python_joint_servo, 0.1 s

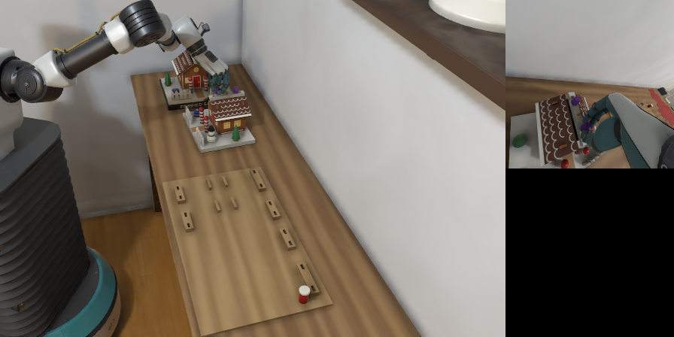R joints -14 125 104 84 -77 130, 462 -569 164, 2 -1 -100, -20 -98 0, 11, tips 15 33 124, 24 60 126, 6 59 125, -10 43 56, -22 42 51. Torso joints 185. Base. Camera -965 -1000 955, 78 16 -60, 23 -97 3
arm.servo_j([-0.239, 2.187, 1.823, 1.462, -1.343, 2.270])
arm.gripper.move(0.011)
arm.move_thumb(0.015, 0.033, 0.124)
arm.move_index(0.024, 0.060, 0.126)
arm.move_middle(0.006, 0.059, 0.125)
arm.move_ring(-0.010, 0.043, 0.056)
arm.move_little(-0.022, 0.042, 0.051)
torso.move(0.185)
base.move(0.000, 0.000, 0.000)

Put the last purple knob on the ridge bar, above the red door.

arm.servo_j([-0.249, 2.184, 1.823, 1.455, -1.337, 2.275])
arm.gripper.move(0.000)
arm.move_thumb(0.016, 0.046, 0.120)
arm.move_index(0.022, 0.053, 0.124)
arm.move_middle(0.005, 0.053, 0.123)
arm.move_little(-0.021, 0.041, 0.051)
